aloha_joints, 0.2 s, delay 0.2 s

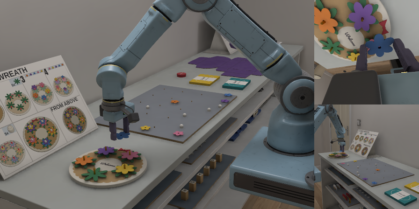R joints -26 41 9 97 -22 48 31, 519 290 83, 3 1 -100, -6 -100 -1, 50. Torso joints 493. Base. Camera -142 1138 563, 48 -81 -34, -86 -51 -3
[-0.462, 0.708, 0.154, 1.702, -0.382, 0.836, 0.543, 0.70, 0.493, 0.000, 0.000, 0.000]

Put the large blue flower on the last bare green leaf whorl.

[-0.626, 0.821, 0.159, 1.458, -0.449, 0.987, 0.523, 0.56, 0.493, 0.000, 0.000, 0.000]
